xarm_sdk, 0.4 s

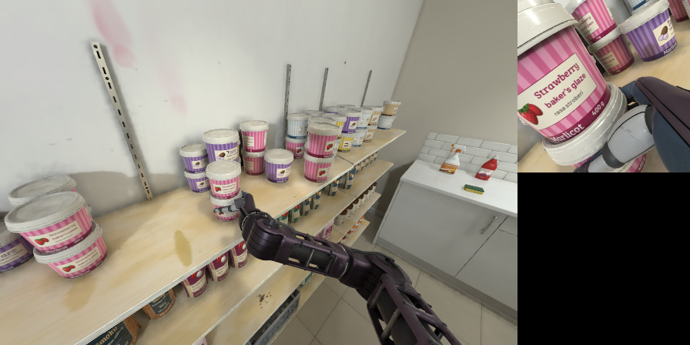R 567 -8 1366, 62 74 -26, 77 -64 0, 75, tips 12 -7 104, 17 82 106, 3 79 105, -11 78 102, -23 77 91. Base. Head -11 28. Camera 142 -20 1685, 87 -17 -47, -19 -98 0
arm.set_servo_cartesian([567.4, -7.9, 1366.2, -179.6, -74.8, 49.7])
arm.set_gripper_position(790)
arm.move_thumb(12.0, -6.9, 104.2)
arm.move_index(16.8, 82.1, 106.0)
arm.move_middle(2.9, 79.3, 105.4)
arm.move_ring(-10.8, 78.4, 102.3)
arm.move_little(-23.3, 76.9, 90.6)
base.move(0.0, 0.0, 0.0)
head.move(-11.0, 28.0)

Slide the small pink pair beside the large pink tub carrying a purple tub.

arm.set_servo_cartesian([567.1, -8.6, 1366.2, -180.5, -74.5, 50.5])
arm.set_gripper_position(630)
arm.move_thumb(10.9, 30.2, 105.2)
arm.move_index(17.7, 68.6, 108.0)
arm.move_middle(3.4, 64.6, 104.1)
arm.move_ring(-10.4, 73.6, 102.9)
arm.move_little(-23.4, 76.9, 90.6)
base.move(42.1, -72.9, 0.2)
head.move(-10.8, 27.9)
